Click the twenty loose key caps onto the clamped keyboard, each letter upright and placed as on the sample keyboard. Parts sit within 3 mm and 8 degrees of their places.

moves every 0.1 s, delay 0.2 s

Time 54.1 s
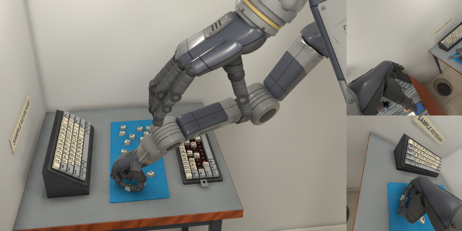C532 R468685459500600500411500545005t518532607i518559608m507544569r490541562l479540555e557638492 L509569367501600501600499502096t515512623i521394624m504394625r487393622l472396602e561575322

R519487519500478500500e527514522
R527489527500468500500m500500497r500501497l500501498
R531492531500464500500
R531494531500462500500m500500497l500501498
R531497530500461500500m500501498r499501498
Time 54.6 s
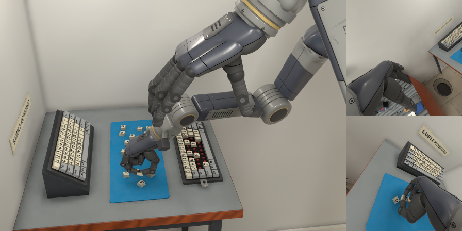C532 R479679470500600500400500502005t518532607i518559608m507544565r490541558l479540553e574646503 L509569367501600501600499502096t515512623i521394624m504394625r487393622l472396602e561575322

R531498531500462500500
R531499531500462500500
R531500531500461500500
R532501532500461499500
R532501532501461499500
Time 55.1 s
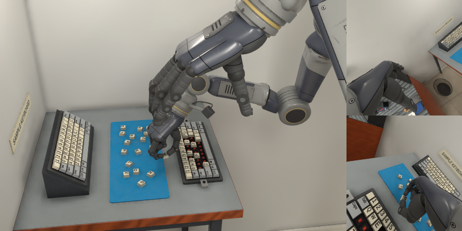C532 R495678486499600500423499436005t518532607i518559608m507545563r490542556l478541551e587648508 L509569367501600501600499502096t515512623i521394624m504394625r487393622l472396602e561575322

R532502532501461499500e494490526
R532503532500462499500
R531505532500462498500
R530506529501464498500
R522508522501473499500
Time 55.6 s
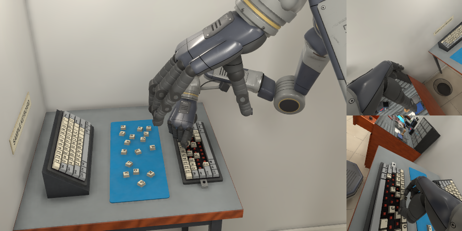C532 R511679503499600499485499401005t518532607i518559608m507545563r490542556l478541551e585644520 L509569367501600501600499502096t515512623i521394624m504394625r488393622l472396602e561575322

R514510514500484499500
R507506507501493499500
R503502502501498499500
hold
hold
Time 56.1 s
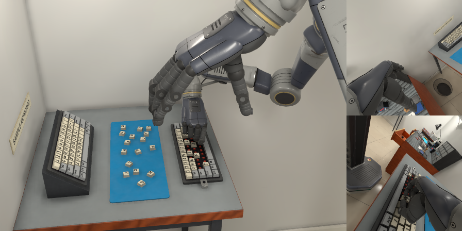C532 R518683510500600500512500401005t518532607i518559608m507545563r490542556l478541551e584642523 L509569367501600500600499502096t515512623i521394624m504394625r487393622l472396602e561575322

hold
R502500500500496500500
R503501500500494500500
R503501500500496500500
R502502500
hold
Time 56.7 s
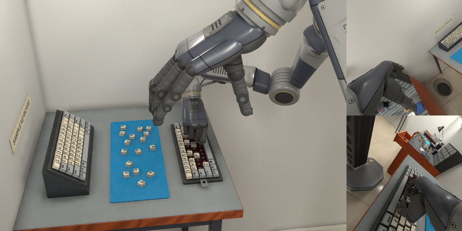C532 R518683510500600500518500402005t518532607i518559608m507545563r490542556l478541551e584641524 L509569367501600500600499502096t515512623i521394624m504394625r487393622l472396602e561575322

hold
hold
Rt500503498i501496498r500501500
Rt500499500i500499500r500500499
Rt500498500i500502500r500499500
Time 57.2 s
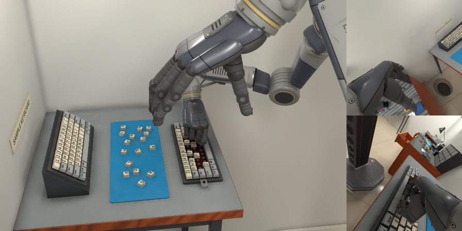C532 R518684510500600500518500402005t518532607i518559608m507545563r490542556l478541551e584641524 L509569367501600500600499502096t515512623i521394624m504394625r488393622l472396602e561575322

Rt500496501i499503500r500499500
Rt500496500i499506500m500500502r500500502l500500501
Rt499498500m500499505r500500504l501498503
Rm500500506r500501505l500498505
Rm500500506r500499506
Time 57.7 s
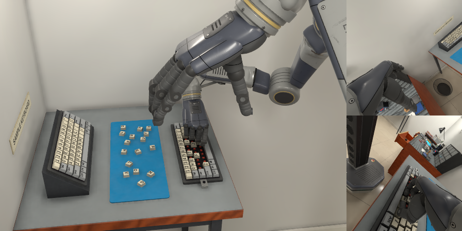C532 R518684510500600500518500402011t518528607i518564608m507545565r490541558l478540552e584641524 L509569367501600500600499502096t515512623i521394624m504394625r488393622l472396602e561575322

R500498501501500500500m500500506r500500504l500500502
R500495502503500500500l501500502
R498495507504500501500m500499503r500500502
R495498514505500501500
R494502514505500501500l500500502
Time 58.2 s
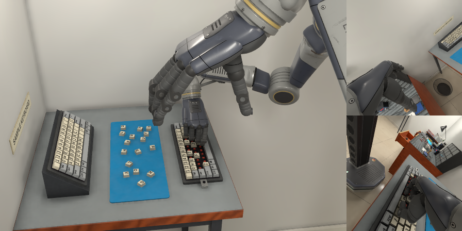C532 R518682511500600504518504402011t517528607i517565608m507544573r490541564l479539557e583641525 L509569367501600500600499502096t515512623i521394624m504394625r488393622l472396602e561575322

R497506507r500499501
R500507501
R502508500
R502509500
hold
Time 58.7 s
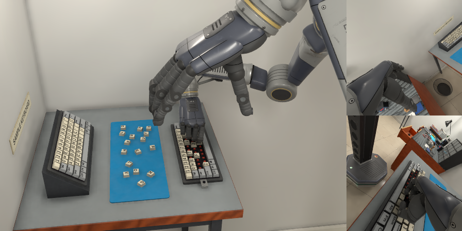C532 R516684515499600508518508402010t517528607i518563606m507543574r490540566l478539559e582640526 L509569367501600501600499502096t515512623i521394624m504394625r487393622l472396602e561575322

R501502502500500500500i499503504
R501493502498500499500
R499488501496502499500i499504504
R496487500495506500500i500501501
R490489497495515500500i500499499
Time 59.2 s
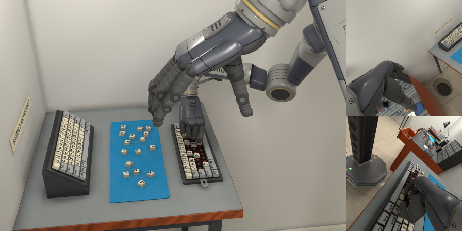C532 R515682515500600504517504402011t517528607i517566609m507543574r490540566l478539559e581639526 L509569367501600500600499502096t515512623i521394624m504394625r487393622l472396602e561575322

R481492495498527500500e501502496
R475495493500534500500e503505492
R473497493500536501500e504508488
R472498493500537501500
R472499493500537501500
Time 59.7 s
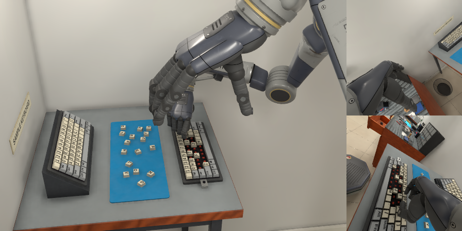C532 R504678512501600500468500405011t517528607i517565608m507543574r490540566l478539559e582641523 L509569367501600500600499502096t515512623i521394624m504394625r488393622l472396602e561575322

R472500493500537501500
R473501493500537501500
R473503493501536500500
R473506494501536500500
R477511495500530501500
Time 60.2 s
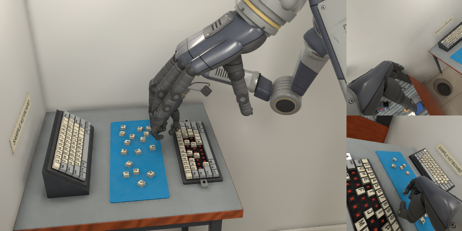C532 R489679508501600500415501448011t517528607i517565608m507543574r490540566l478539559e583645515 L509569367501600500600499502096t515512623i521394624m504394625r488393622l472396602e561575322

R485516496500520501500
R493517498501511501500
R499514499
R501509500
hold
